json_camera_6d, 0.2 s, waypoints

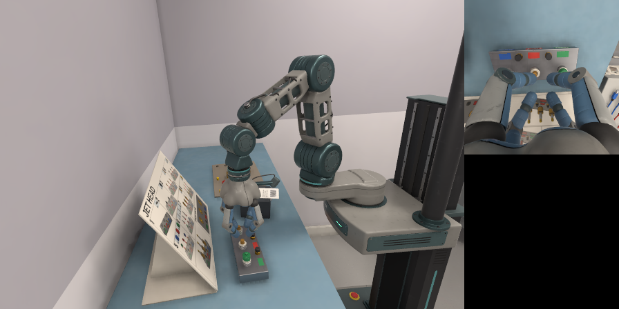R 27 208 729, 5 94 35, -64 30 -71, 32, tips 0 -25 158, 25 0 157, 0 25 157, -25 0 157. Base. Camera 568, -6 -93 -35
{"arm": {"position": [0.027, 0.208, 0.729], "rotation": [0.770, 0.183, -0.611, -0.635, 0.301, -0.711], "gripper": 0.032, "thumb": [0.000, -0.025, 0.158], "index": [0.025, 0.000, 0.157], "middle": [0.000, 0.025, 0.157], "ring": [-0.025, 0.000, 0.157]}, "base": [0.000, 0.000, 0.000]}

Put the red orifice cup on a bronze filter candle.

{"arm": {"position": [0.017, 0.183, 0.780], "rotation": [0.745, 0.190, -0.639, -0.664, 0.303, -0.684], "gripper": 0.032, "thumb": [0.000, -0.025, 0.158], "index": [0.026, 0.000, 0.157], "middle": [0.000, 0.026, 0.157], "ring": [-0.025, 0.000, 0.157]}, "base": [0.000, 0.000, 0.000]}
